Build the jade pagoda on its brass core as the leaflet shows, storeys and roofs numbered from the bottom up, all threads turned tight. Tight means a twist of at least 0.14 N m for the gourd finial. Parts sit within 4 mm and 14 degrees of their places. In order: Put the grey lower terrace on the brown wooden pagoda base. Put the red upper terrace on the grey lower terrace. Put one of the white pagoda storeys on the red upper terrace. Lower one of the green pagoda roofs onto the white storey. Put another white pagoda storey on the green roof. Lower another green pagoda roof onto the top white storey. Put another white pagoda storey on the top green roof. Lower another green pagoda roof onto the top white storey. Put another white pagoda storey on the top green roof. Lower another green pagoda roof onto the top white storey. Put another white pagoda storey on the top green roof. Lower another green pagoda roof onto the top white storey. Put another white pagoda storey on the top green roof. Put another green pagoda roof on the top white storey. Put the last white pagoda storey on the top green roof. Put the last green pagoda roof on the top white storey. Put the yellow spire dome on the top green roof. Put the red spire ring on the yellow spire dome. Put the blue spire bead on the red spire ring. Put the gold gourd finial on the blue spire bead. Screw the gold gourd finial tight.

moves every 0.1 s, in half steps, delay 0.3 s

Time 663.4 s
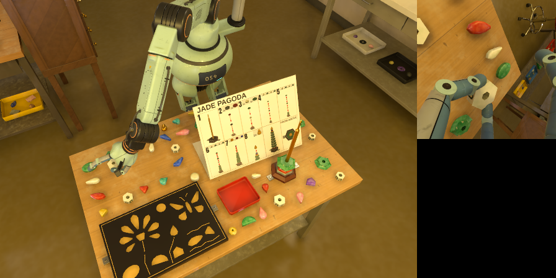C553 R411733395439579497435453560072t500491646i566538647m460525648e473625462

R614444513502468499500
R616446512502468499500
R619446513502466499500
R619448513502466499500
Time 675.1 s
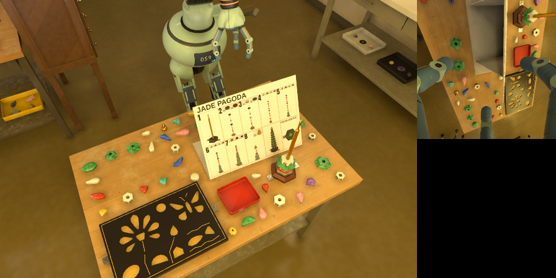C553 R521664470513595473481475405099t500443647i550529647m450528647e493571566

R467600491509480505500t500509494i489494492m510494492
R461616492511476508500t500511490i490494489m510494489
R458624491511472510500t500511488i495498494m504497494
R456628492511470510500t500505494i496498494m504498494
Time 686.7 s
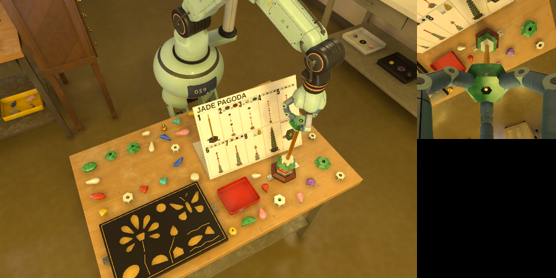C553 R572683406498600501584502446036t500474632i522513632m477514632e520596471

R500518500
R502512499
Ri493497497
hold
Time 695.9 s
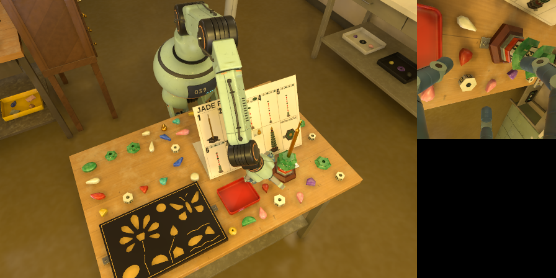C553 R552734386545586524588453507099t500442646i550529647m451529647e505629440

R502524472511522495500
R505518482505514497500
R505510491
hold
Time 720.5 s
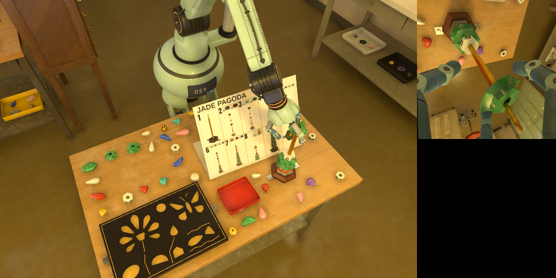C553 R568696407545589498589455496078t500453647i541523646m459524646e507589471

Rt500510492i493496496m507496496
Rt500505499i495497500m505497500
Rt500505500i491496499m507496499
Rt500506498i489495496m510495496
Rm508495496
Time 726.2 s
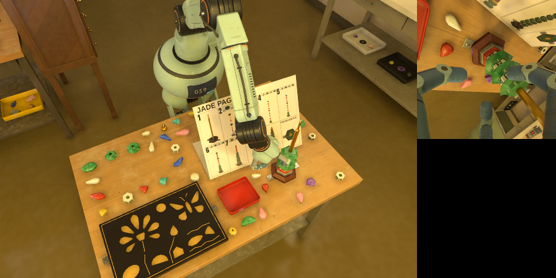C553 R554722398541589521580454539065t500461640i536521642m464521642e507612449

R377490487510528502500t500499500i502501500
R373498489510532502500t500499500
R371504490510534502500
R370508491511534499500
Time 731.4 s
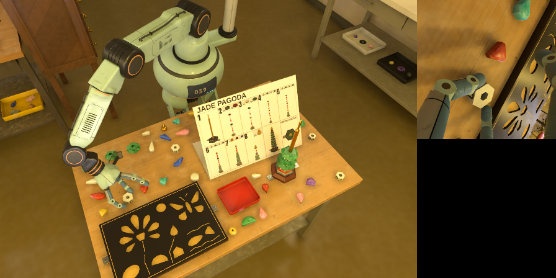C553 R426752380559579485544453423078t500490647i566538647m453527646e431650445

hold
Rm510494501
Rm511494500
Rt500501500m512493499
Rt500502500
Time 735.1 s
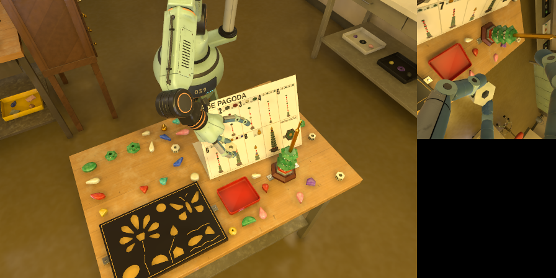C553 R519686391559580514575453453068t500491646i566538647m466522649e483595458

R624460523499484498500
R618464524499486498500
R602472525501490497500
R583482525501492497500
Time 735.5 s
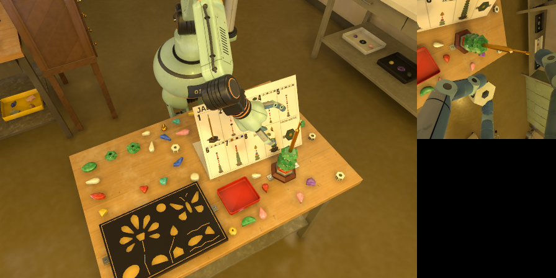C553 R547676396556580522581453463068t500491646i566538647m466522649e495594461

R557492522499494498500
R534496517500496500500
R516498510
hold
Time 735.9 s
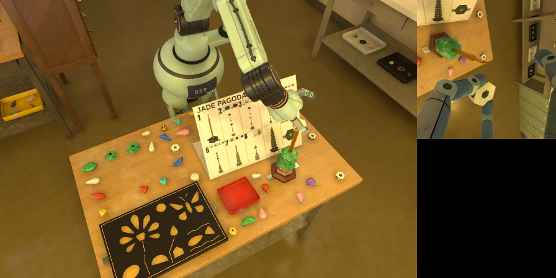C553 R567671401555579526583453470068t500491646i566538647m466522649e504595462

hold
hold
R500502509497502499500
R499504522496506500500
R498506529496508500500
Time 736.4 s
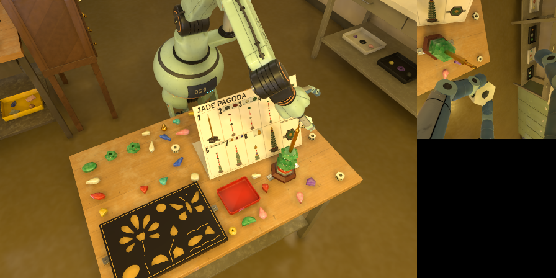C553 R571671403554580527583453471068t500491646i566538647m466522649e506595463

R497510532496508500500
R498512523496506502500
R500512513496504502500
R501516506
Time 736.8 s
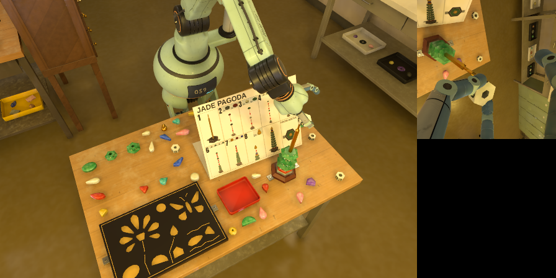C553 R571672407555580523582452469068t500491646i566538647m466522649e505591468

R502520504
R500528500
R500534500
R500538500
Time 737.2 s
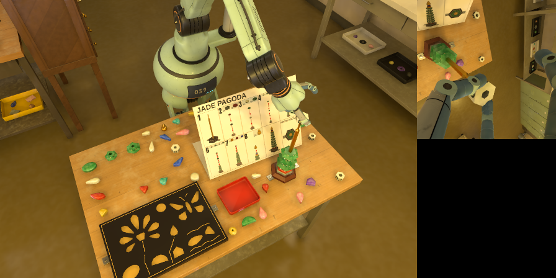C553 R570675410556581519581452467068t500491646i566538647m465522649e504588471

R500538500
R500532500
R500526500
R500524500
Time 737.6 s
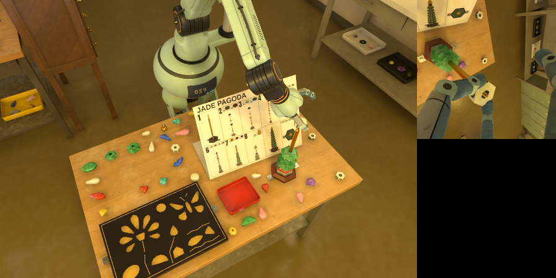C553 R570682411556581520581452468068t500491646i566538647m465522649e505590469

R500522500
R499524498t500498501
R501528497t500496502
R502528499
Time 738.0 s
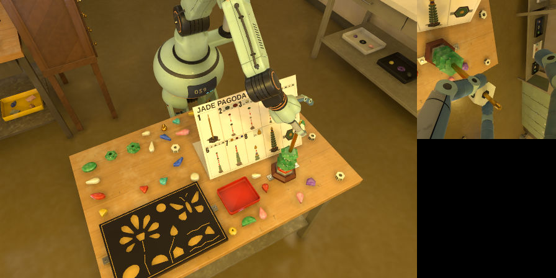C553 R570688411556581520581452468068t500492646i566538647m465522649e506592467

R500528500t500499500
R500534500t500503498
R500538500t500506497
R500548500
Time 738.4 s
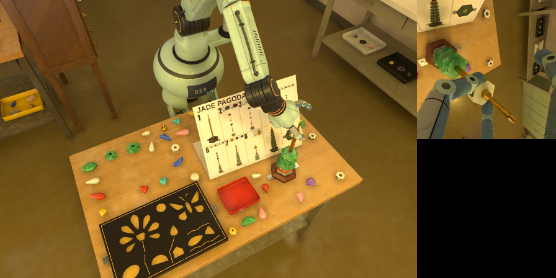C553 R571693410555581519581452468070t500487648i566538647m467521648e507595465

R500556500
R500558500
R500558500t500503499
R500546500t500505498
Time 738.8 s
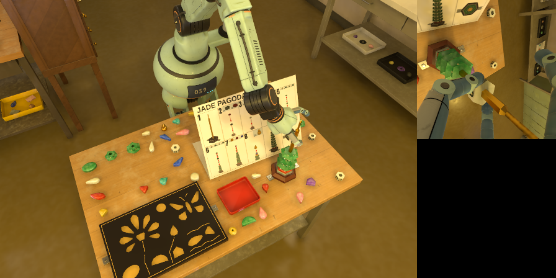C553 R570702410555581520582452468069t500488647i566538647m467521648e508598461

R500534500t500507498
R500524500t500509497
R500514500t500511496
R500508500t500512495
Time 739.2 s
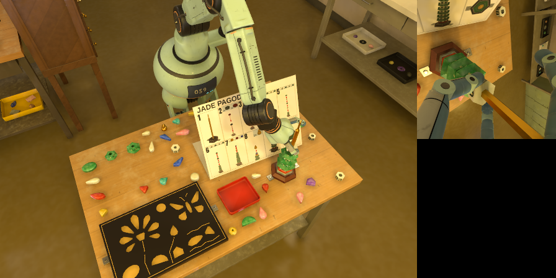C553 R570714411555581520582452468069t500488647i566538647m467521648e510604457

hold
hold
hold
R503500496t500471501i491494500m496500498
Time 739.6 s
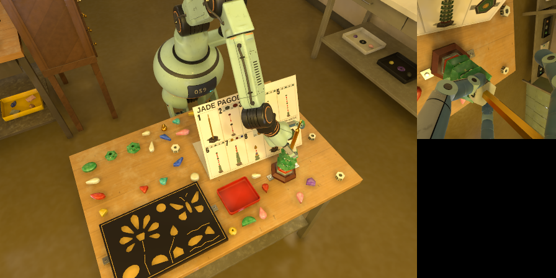C553 R570717411555581520581452468068t500491647i566538647m466522649e511606455

R500500496t500464500
R496500497i491495499
R495496498i491495499
R490488498i490495500m499500500
R485482496i489494500
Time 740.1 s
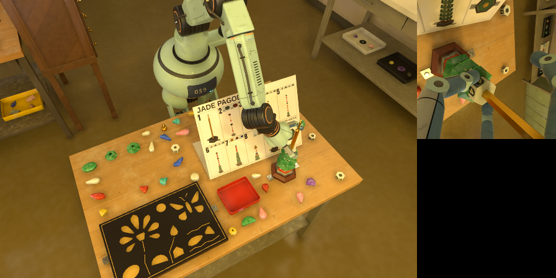C553 R570718410555581519582452468076t500472648i560534647m465522647e511606455

R476472491t500493500m493503500
R463462487
R445450482499502503500
R428444479498504505500
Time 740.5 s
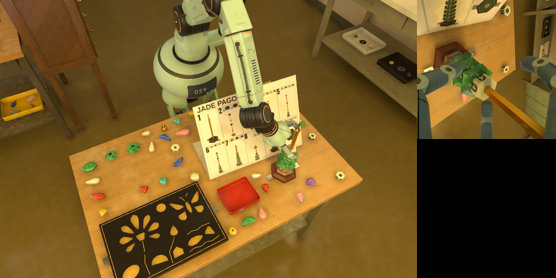C553 R568715410555581519582452468080t500456647i549528647m462522647e509605456

R405446476498506510500
R386456474499508512500
R377466478497508512500
R373478484496508515500
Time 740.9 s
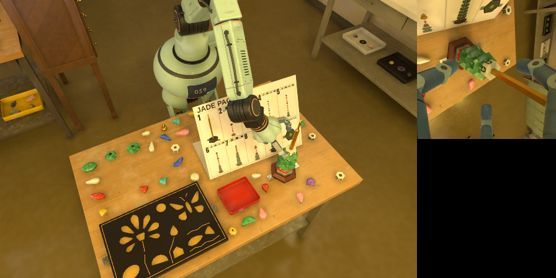C553 R557705406554582518582453467086t500449647i545526647m456525647e503598459

R368488492497510517500
R368498496497510517500
R369508504497510517500
R368516511497510517500
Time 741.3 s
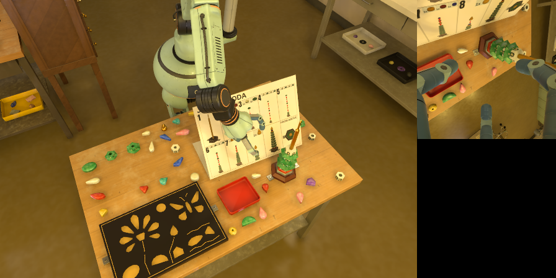C553 R531697401548587512583459462086t500449647i545526647m456525647e492592463

R369522517498512519500
R372528523498512519500
R376536527500512518500
R380542532500510518500
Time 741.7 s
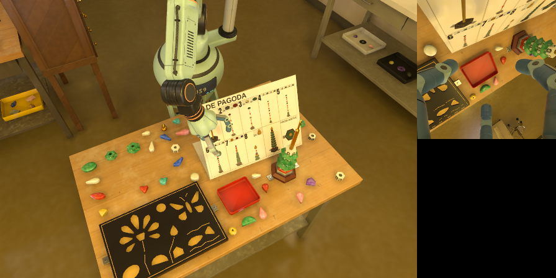C553 R505698401540591507584467457086t500449647i544526647m456525647e483588467

R381548538499510521500
R383552542499512521500
R389556546500512518500
R391560549500510518500
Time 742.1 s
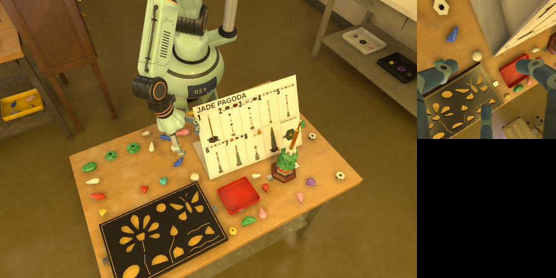C553 R474706407528596503583477450086t500449647i544526647m456525647e475588468

R395566554501510517500
R400568556501510517500
R407570555501510517500
R410572553501508515500
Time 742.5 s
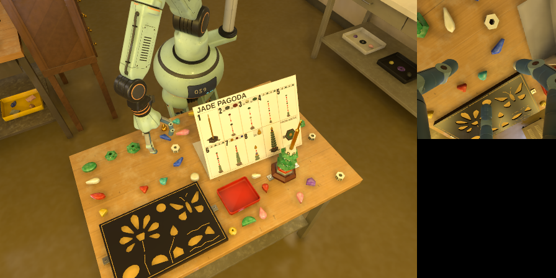C553 R450717417516599500581487443086t500449647i544526647m456525647e467589467

R425566547501506513500
R442558536501506511500
R462544522
R476530514500502504500
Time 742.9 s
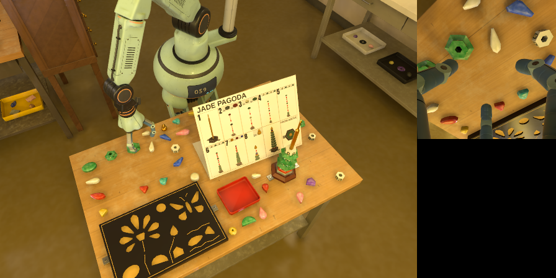C553 R429732428506600500578495438086t500449647i544526647m456525647e455595464

R487514506
hold
hold
R503510501t500506500i495497500m505497500
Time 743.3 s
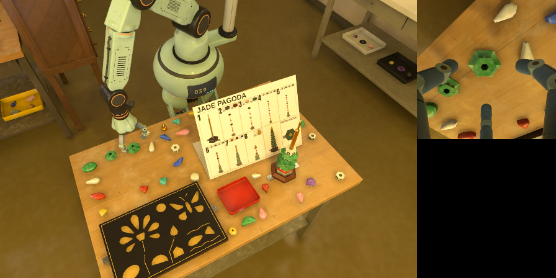C553 R419742434501600500576499435086t500449647i544526647m456525647e448601461

R504520503t500512494i490494495m511494494
R503522501t500512493i490494494
R502522499t500511490i489494489m511494489
R501522502t500510492i494497496m505497497
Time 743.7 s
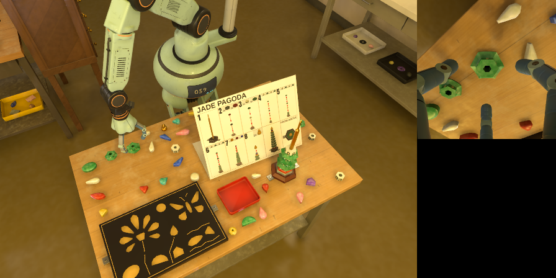C553 R419743434501600500576500435085t500450647i544525647m456525647e447602460

R501520502t500506498i496497499m504498499
R500520500t500497502i497498495m503498495
R500520500t500498499m502499494
R500518500t500499497m501499495
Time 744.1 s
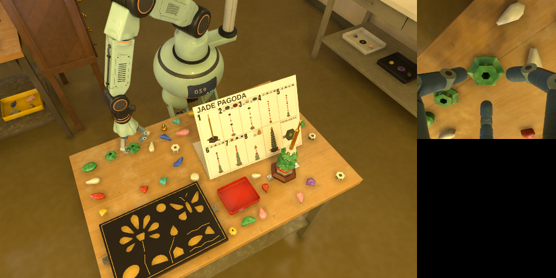C553 R420748435501600500576500435054t500466637i530518637m470517637e446606458

R500516500t500503495i498499498m501499498
R500512500t500503497
R500510500t500503499i499500500m500501500
R502510499t500501501i496498499m503498499
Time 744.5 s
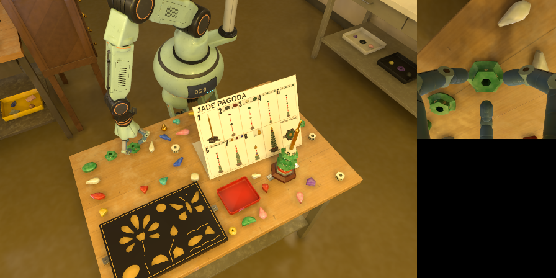C553 R420752435501600500576500435049t500466636i527516633m472516633e444609456

R502510499t500501500i499500500m501500500
R500508500i498498499m503498499
R500506500t500501499i502501501m500500501
Ri499499499m502499499
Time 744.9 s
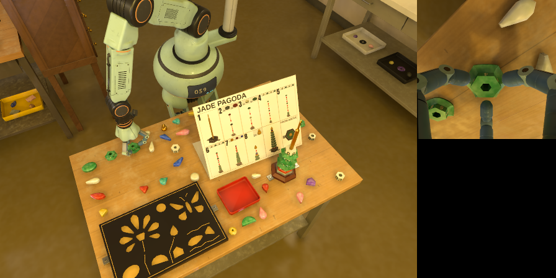C553 R420755434500600500576500435045t500469634i526515632m473515633e444611455

Ri502501500m499501500
Ri501501500
hold
Rt500507500i496498501m504498501
Rm504498501
Rm504498500
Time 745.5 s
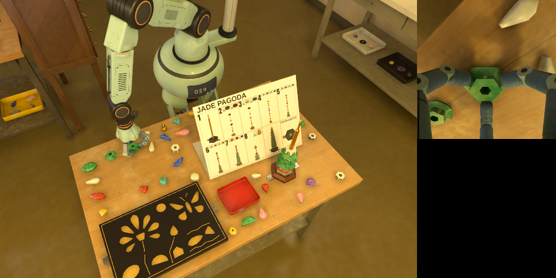C553 R420756435500600500576500435043t500470633i526515632m475515632e443612454

Rt500503500i495497500m504497500
Rt500503500i495497500m505497500
Rm500499500
Rt500499499i499499499m501499499
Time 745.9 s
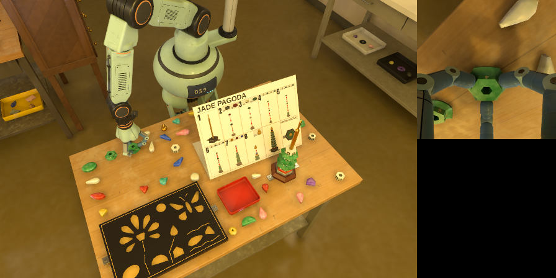C553 R420756434500600500576500435035t500476633i522513633m478513633e443612454

Rt500501498i496498497m504498497
Rt500503497i494496496m508496496
Rt500505497i492496496m509495495
R498500501m508496496
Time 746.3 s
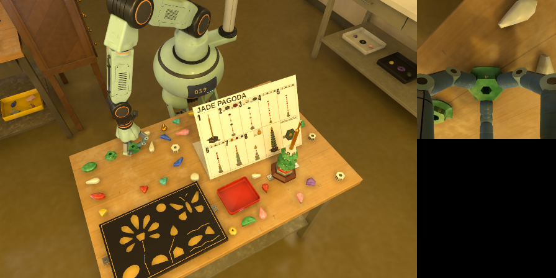C553 R420755434500600500576500435033t500476633i520512633m478513633e444611455

R498492501i493497497
R500482500
R500470500
R502458499
R510440493
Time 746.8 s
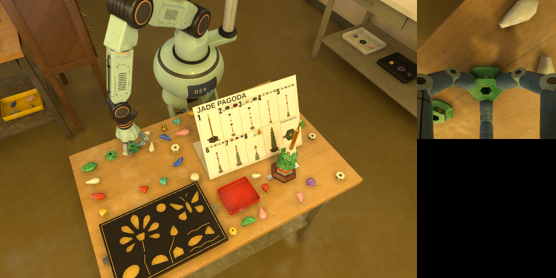C553 R420755434500600500576500435031t500476632i520511632m479512632e444611455

R525428482
R547420464500498500500
R569418450
R585420440502498499500
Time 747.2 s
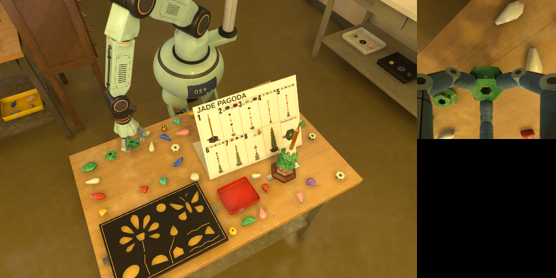C553 R420746434500600500576499435031t500476632i520511632m479512632e447604459

R595426438502496499500
R601432442
R604436444499498498500
R608440447499496498500
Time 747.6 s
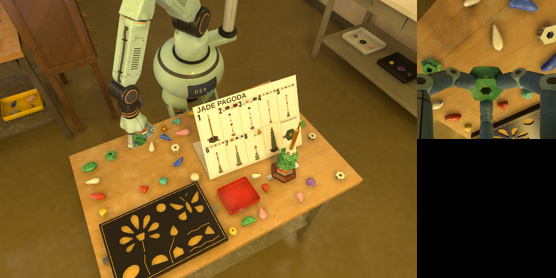C553 R434728424500600500577500436030t500476632i520511632m479512632e461593464

R612442447
R615444453499496498500
R616444456
R618446460501496497500m507495497
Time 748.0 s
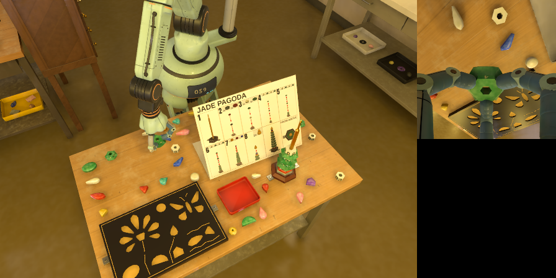C553 R456714412499600500579500438030t500476632i520511632m479512632e475587468

R620448463
R622450469499496498500
R624450473499496498500
R622452478
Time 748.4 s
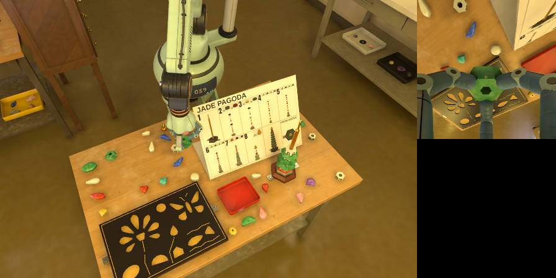C553 R481702402499600500580501440030t500476632i520511632m479512632e485586471

R626454481501496497500
R626456487
R626458491499498498500
R629458497499496498500
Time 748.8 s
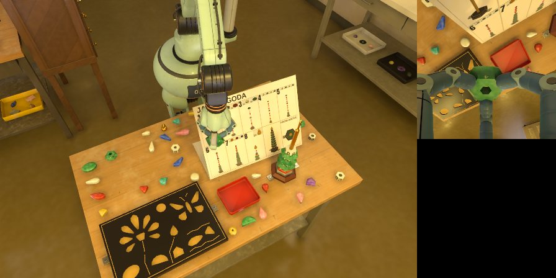C553 R508691396499600500581501442030t500476632i519511632m479511632e494586471

R627460502
R627464507501498497500
R621470512501498497500
R604478515
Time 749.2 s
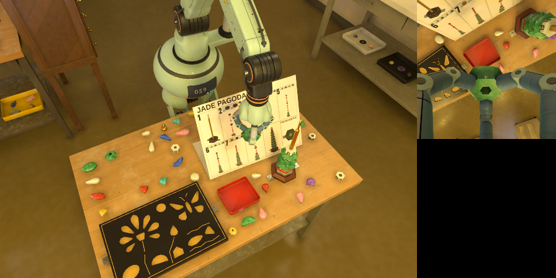C553 R536682394499600500583500444030t500476632i519511632m479511632e504589470

R585486517499498498500
R559494512t500504499i494496497m507496496
R538498511
R518500505
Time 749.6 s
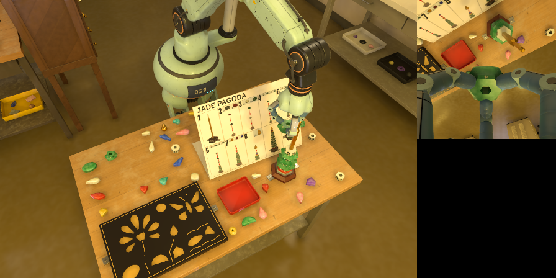C553 R562675397500600500584500445030t500476632i519511632m479511632e515595468

R505500502
hold
hold
R502502508500498500500
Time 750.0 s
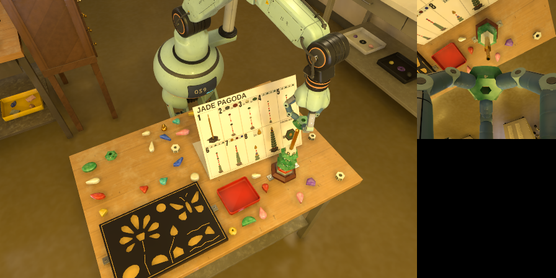C553 R571674399500600500584500446030t500476632i520510632m479511632e519598468

R502504519501498502500
R504506527502500504500
R505508529502500504500
R504512522
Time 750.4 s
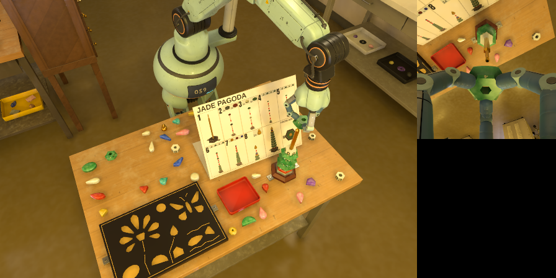C553 R571675400500600500584500446030t500476632i520510632m479511632e519597469

R502512514
R501514506
R501518502
R500526500
